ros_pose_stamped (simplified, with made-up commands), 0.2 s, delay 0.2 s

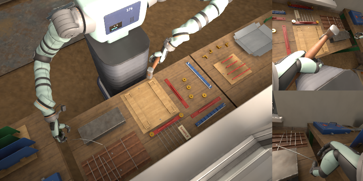R 369 -491 72, 39 39 -84, 71 -71 0, 10, tips 14 23 90, 14 56 91, 5 36 62. L 256 56 201, -62 -70 -35, -61 14 78, 0, tips 30 -55 86, 18 -36 54, 4 -34 54. Base. Camera 709 -296 1001, -37 22 -90, 52 85 0
right_pose: {position: {x: 0.3691, y: -0.4910, z: 0.0723}, orientation: {x: -0.885, y: -0.368, z: -0.263, w: 0.109}}
right_gripper: {position: 0.0102}
right_thumb: {thumb_x: 0.0141, thumb_y: 0.0233, thumb_z: 0.0905}
right_index: {index_x: 0.0144, index_y: 0.0560, index_z: 0.0915}
right_middle: {middle_x: 0.0051, middle_y: 0.0362, middle_z: 0.0622}
left_pose: {position: {x: 0.2556, y: 0.0562, z: 0.2013}, orientation: {x: 0.654, y: -0.499, z: -0.042, w: 0.567}}
left_gripper: {position: 0.0000}
left_thumb: {thumb_x: 0.0298, thumb_y: -0.0548, thumb_z: 0.0858}
left_index: {index_x: 0.0176, index_y: -0.0357, index_z: 0.0542}
left_middle: {middle_x: 0.0042, middle_y: -0.0339, middle_z: 0.0538}
base: {forward: 0.0000, left: 0.0000, turn_left: 0.000}

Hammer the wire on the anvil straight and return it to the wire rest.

right_pose: {position: {x: 0.3712, y: -0.4884, z: 0.0517}, orientation: {x: -0.885, y: -0.365, z: -0.268, w: 0.110}}
right_gripper: {position: 0.0103}
right_thumb: {thumb_x: 0.0140, thumb_y: 0.0228, thumb_z: 0.0897}
right_index: {index_x: 0.0140, index_y: 0.0558, index_z: 0.0913}
right_middle: {middle_x: 0.0050, middle_y: 0.0363, middle_z: 0.0624}
left_pose: {position: {x: 0.2565, y: 0.0566, z: 0.2017}, orientation: {x: 0.653, y: -0.501, z: -0.038, w: 0.566}}
left_thumb: {thumb_x: 0.0280, thumb_y: -0.0576, thumb_z: 0.0831}
left_index: {index_x: 0.0183, index_y: -0.0406, index_z: 0.0470}
left_middle: {middle_x: 0.0047, middle_y: -0.0339, middle_z: 0.0528}
base: {forward: 0.0000, left: -0.0001, turn_left: -0.001}
